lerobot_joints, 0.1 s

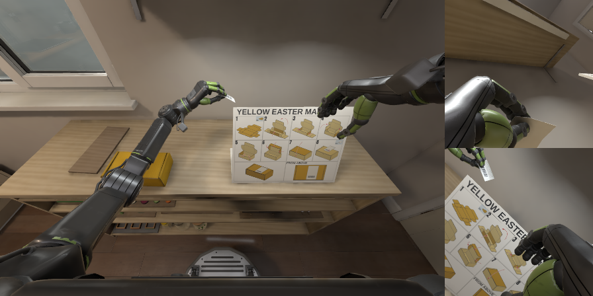R joints 131 79 -94 132 90 -80 44, 382 -270 1179, 10 2 -99, 97 20 10, 55, tips 15 12 125, 21 82 125, 4 82 125, -13 82 122, -28 85 109. L joints 51 13 -30 59 140 -49 -95, 645 -5 1107, 39 -88 -27, -8 27 -96, 0, tips 16 -42 123, 23 -52 125, 7 -51 125, -10 -43 56, -22 -42 51. Torso joints 441. Base. Head 0 49. Camera 102 -5 1408, 66 0 -75, 0 -100 0
{"right_j1.pos": 130.8, "right_j2.pos": 78.7, "right_j3.pos": -94.4, "right_j4.pos": 131.6, "right_j5.pos": 90.4, "right_j6.pos": -79.5, "right_j7.pos": 43.8, "right_grip.pos": 57, "right_thumb_x.pos": 15.0, "right_thumb_y.pos": 11.9, "right_thumb_z.pos": 124.6, "right_index_x.pos": 21.1, "right_index_y.pos": 81.9, "right_index_z.pos": 125.1, "right_middle_x.pos": 3.6, "right_middle_y.pos": 82.1, "right_middle_z.pos": 125.4, "right_ring_x.pos": -12.9, "right_ring_y.pos": 82.3, "right_ring_z.pos": 121.8, "right_little_x.pos": -27.7, "right_little_y.pos": 84.6, "right_little_z.pos": 109.0, "left_j1.pos": 51.2, "left_j2.pos": 13.4, "left_j3.pos": -30.1, "left_j4.pos": 59.2, "left_j5.pos": 140.0, "left_j6.pos": -48.6, "left_j7.pos": -95.3, "left_grip.pos": 0, "left_thumb_x.pos": 15.8, "left_thumb_y.pos": -41.8, "left_thumb_z.pos": 123.4, "left_index_x.pos": 22.9, "left_index_y.pos": -52.1, "left_index_z.pos": 125.0, "left_middle_x.pos": 7.3, "left_middle_y.pos": -51.5, "left_middle_z.pos": 125.1, "left_ring_x.pos": -10.2, "left_ring_y.pos": -42.8, "left_ring_z.pos": 56.1, "left_little_x.pos": -21.8, "left_little_y.pos": -41.6, "left_little_z.pos": 50.8, "t1.pos": 441.3, "forward.pos": 0.0, "left.pos": 0.0, "turn_left.pos": 0.0, "pan.pos": -0.1, "tilt.pos": 48.6}

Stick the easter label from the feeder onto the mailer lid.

{"right_j1.pos": 130.7, "right_j2.pos": 79.1, "right_j3.pos": -94.4, "right_j4.pos": 131.5, "right_j5.pos": 90.4, "right_j6.pos": -79.5, "right_j7.pos": 43.4, "right_grip.pos": 58, "right_thumb_x.pos": 15.0, "right_thumb_y.pos": 12.1, "right_thumb_z.pos": 124.6, "right_index_x.pos": 21.0, "right_index_y.pos": 82.1, "right_index_z.pos": 125.1, "right_middle_x.pos": 3.6, "right_middle_y.pos": 82.6, "right_middle_z.pos": 125.5, "right_ring_x.pos": -12.9, "right_ring_y.pos": 81.7, "right_ring_z.pos": 121.9, "right_little_x.pos": -27.8, "right_little_y.pos": 83.9, "right_little_z.pos": 109.0, "left_j1.pos": 51.3, "left_j2.pos": 13.2, "left_j3.pos": -30.3, "left_j4.pos": 59.1, "left_j5.pos": 139.8, "left_j6.pos": -48.4, "left_j7.pos": -95.3, "left_grip.pos": 0, "left_thumb_x.pos": 18.3, "left_thumb_y.pos": -59.6, "left_thumb_z.pos": 115.5, "left_index_x.pos": 20.8, "left_index_y.pos": -42.2, "left_index_z.pos": 120.8, "left_middle_x.pos": 5.4, "left_middle_y.pos": -42.7, "left_middle_z.pos": 120.2, "left_ring_x.pos": -10.5, "left_ring_y.pos": -42.3, "left_ring_z.pos": 55.8, "left_little_x.pos": -21.5, "left_little_y.pos": -41.5, "left_little_z.pos": 50.7, "t1.pos": 441.3, "forward.pos": -10.5, "left.pos": 53.4, "turn_left.pos": 0.2, "pan.pos": -0.1, "tilt.pos": 48.6}
